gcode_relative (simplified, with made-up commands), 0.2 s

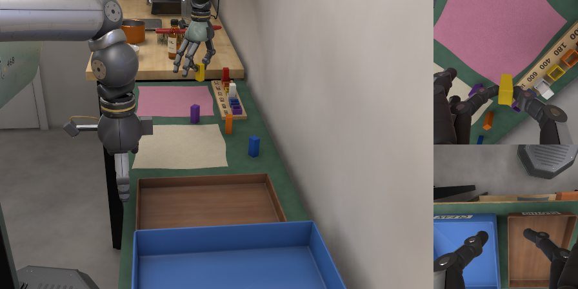R 451 -309 160, 0 0 -100, -26 97 0, 52, tips 0 -35 145, 23 103 129, 0 34 147, -23 103 129. L 518 391 143, 0 -2 -100, 70 71 -1, 14, tips 0 17 144, 23 -77 145, 0 -15 146, -23 -77 145. Base. Camera 667 -1041 664, -5 87 -49, 100 8 3

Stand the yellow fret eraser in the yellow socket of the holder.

T1 G91 G1 X0.0 Y0.0 Z0.0 A0.0 B0.0 C0.0 S51.8
T2 G91 G1 X41.5 Y39.4 Z-0.1 A0.3 B-0.1 C-14.4 S0.0
